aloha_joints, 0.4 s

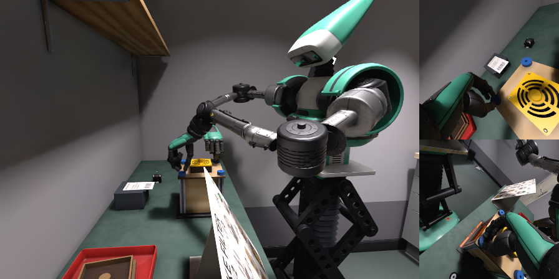R joints 100 55 -108 110 123 -58 -61, 377 -107 185, -1 -2 -100, -22 98 -1, 7, tips 14 32 125, 23 53 124, 6 55 124, -10 40 66, -21 39 60. L joints 69 34 -71 103 48 -73 47, 516 31 192, -1 -1 -100, -94 33 0, 8, tips 15 -35 124, 24 -58 126, 6 -59 125, -10 -40 66, -22 -39 59. Torso joints 366. Base. Camera 479 787 450, -8 -98 -21, -100 8 0
[1.206, 0.594, -1.239, 1.793, 0.830, -1.276, 0.819, 0.09, 0.015, -0.035, 0.124, 0.024, -0.058, 0.126, 0.006, -0.059, 0.125, -0.010, -0.040, 0.066, -0.022, -0.039, 0.059, 1.743, 0.962, -1.883, 1.918, 2.153, -1.004, -1.069, 0.07, 0.014, 0.032, 0.125, 0.023, 0.053, 0.124, 0.006, 0.055, 0.124, -0.010, 0.040, 0.066, -0.021, 0.039, 0.060, 0.366, 0.000, 0.000, 0.000]

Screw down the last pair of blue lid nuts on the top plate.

[1.225, 0.385, -1.276, 1.693, 0.594, -1.730, 1.490, 0.09, 0.015, -0.035, 0.124, 0.024, -0.058, 0.125, 0.006, -0.059, 0.125, -0.010, -0.040, 0.067, -0.021, -0.039, 0.059, 1.927, 1.083, -2.130, 2.202, 1.549, -0.640, -0.004, 0.10, 0.016, 0.038, 0.124, 0.025, 0.064, 0.127, 0.007, 0.062, 0.127, -0.010, 0.040, 0.066, -0.021, 0.039, 0.060, 0.366, 0.000, 0.000, 0.000]
